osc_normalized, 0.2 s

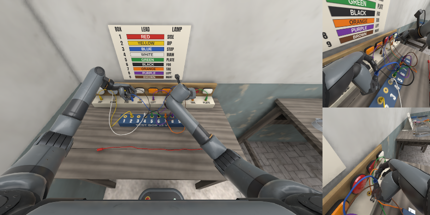R 675 -154 150, 64 20 -74, 19 -98 -10, 1, tips 17 35 108, 25 58 109, 6 46 63, -14 43 56. L 612 181 158, -46 -49 -74, -81 58 12, 0, tips 15 -36 107, 25 -59 109, 6 -45 63, -14 -43 56. Base. Head 0 49. Camera 129 0 630, 66 0 -75, 0 -100 0

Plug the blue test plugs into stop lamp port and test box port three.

[0.084, 0.033, -0.201, 0.001, -0.016, -0.097, 1.00, 0.005, 0.031, -0.019, 0.000, -0.029, -0.025, 0.000, 0.000, 0.000, 0.000, 0.002, 0.006, -0.110, -0.051, -0.184, -0.013, -0.007, 0.096, 1.00, 0.006, 0.001, 0.000, 0.000, 0.006, -0.006, 0.000, 0.000, 0.000, 0.000, 0.000, 0.000, 0.000, 0.000, 0.000, 0.000, 0.000]
